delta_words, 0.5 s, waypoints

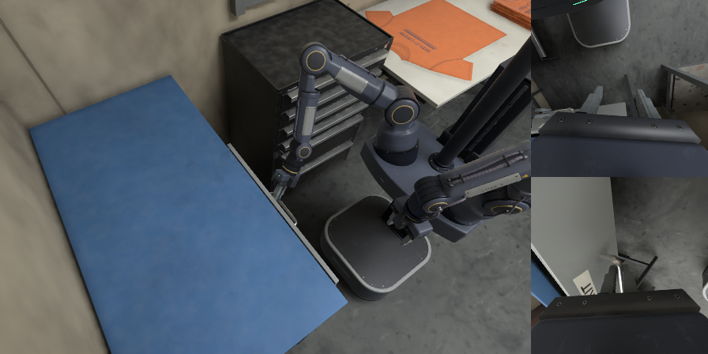R 68 1081 620, -37 78 -51, 65 61 45, 12. L 416 865 386, 1 100 0, 33 0 -94, 61. Base. Camera 1836, 2 83 55, 100 -2 0

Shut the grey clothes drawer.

R left 15 near 12 tipnear 1 tipleft 1 close 4 L right 1 ccw 1 B499500500
